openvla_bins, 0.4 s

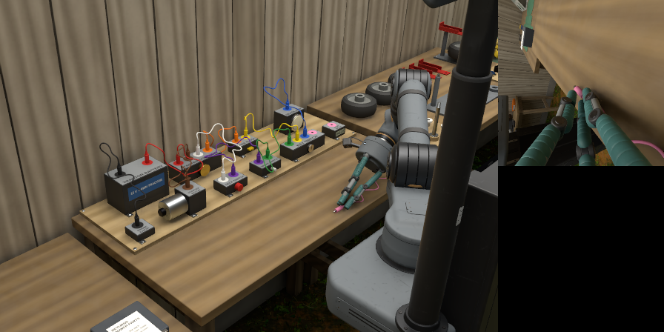R 263 100 1669, -57 78 -25, -45 -4 89, 15. Base. Camera 937, 1 -87 -50

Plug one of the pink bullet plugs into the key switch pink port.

127 131 128 128 128 128 15 128 128 128
